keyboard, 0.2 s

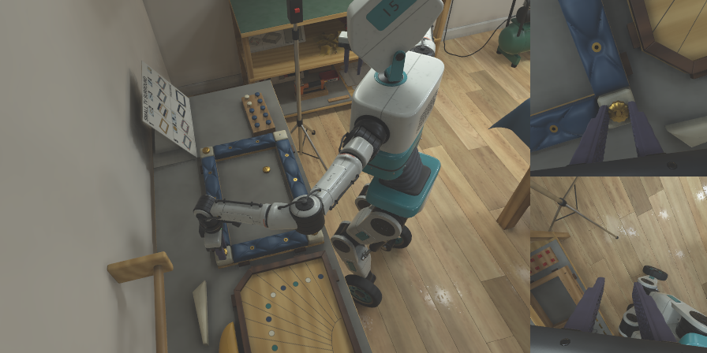R 274 1065 1460, -1 100 0, 92 1 -39, 44. L -265 1182 671, 0 100 1, 3 1 -100, 31. Base. Camera 1242, -8 76 64, 99 10 0

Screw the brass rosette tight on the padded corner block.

L> z13
